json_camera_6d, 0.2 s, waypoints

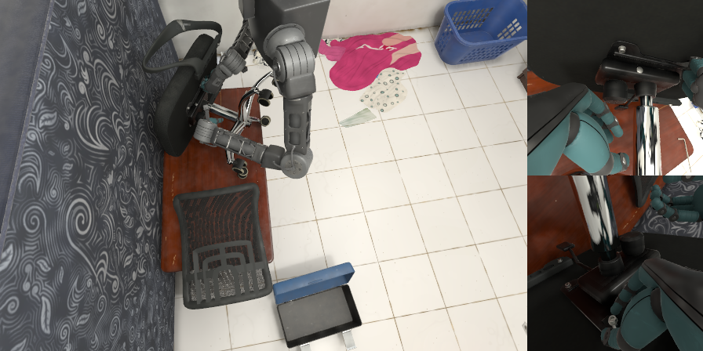R -259 -420 1372, -60 -37 71, -35 92 18, 10, tips 15 29 124, 15 65 125, 6 44 74, -10 40 66. L -201 -239 1331, 52 -33 79, 83 -3 -56, 22, tips 15 -29 124, 21 -66 126, 4 -66 125, -12 -66 122. Base. Camera 1839, 1 -34 -94
{"right": {"position": [-0.259, -0.420, 1.372], "rotation": [0.718, 0.141, 0.682, -0.352, 0.918, 0.181], "gripper": 0.010, "thumb": [0.015, 0.029, 0.124], "index": [0.015, 0.065, 0.125], "middle": [0.006, 0.044, 0.074], "ring": [-0.010, 0.040, 0.066]}, "left": {"position": [-0.201, -0.239, 1.331], "rotation": [-0.206, -0.944, -0.258, 0.826, -0.026, -0.563], "gripper": 0.022, "thumb": [0.015, -0.029, 0.124], "index": [0.021, -0.066, 0.126], "middle": [0.004, -0.066, 0.125], "ring": [-0.012, -0.066, 0.122]}, "base": [0.000, 0.000, 0.000]}

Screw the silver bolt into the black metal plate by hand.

{"right": {"position": [-0.258, -0.419, 1.373], "rotation": [0.760, 0.037, 0.648, -0.333, 0.879, 0.341], "gripper": 0.010, "thumb": [0.016, 0.029, 0.124], "index": [0.015, 0.065, 0.125], "middle": [0.006, 0.044, 0.074], "ring": [-0.010, 0.040, 0.066]}, "left": {"position": [-0.201, -0.239, 1.331], "rotation": [-0.206, -0.944, -0.259, 0.826, -0.026, -0.563], "gripper": 0.022, "thumb": [0.015, -0.028, 0.124], "index": [0.021, -0.066, 0.126], "middle": [0.004, -0.066, 0.124], "ring": [-0.012, -0.066, 0.122]}, "base": [0.000, 0.000, 0.000]}
